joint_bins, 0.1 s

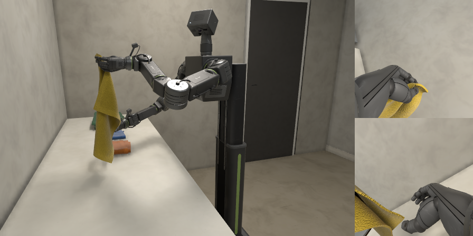R joints 26 34 -49 86 143 -1 -18, 587 -63 990, 26 95 -17, 96 -26 0, 47, tips 12 9 105, 18 69 105, 3 69 105, -11 70 102, -23 71 92. L joints 72 35 -60 120 -1 -78 170, 604 77 1372, 77 -61 17, -64 -75 18, 0, tips 14 -42 101, 19 -53 107, 5 -48 106, -10 -42 103, -23 -43 92. Torso joints 843. Base. Camera 589 1270 1372, -27 -93 -24, -96 28 -2

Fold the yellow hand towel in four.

130 125 127 125 127 128 128 145 128 128 128 128 128 128 128 128 128 128 128 128 128 128 128 128 128 128 128 128 128 128 0 128 128 128 128 128 128 128 128 128 128 128 128 128 128 128 128 128 128 128
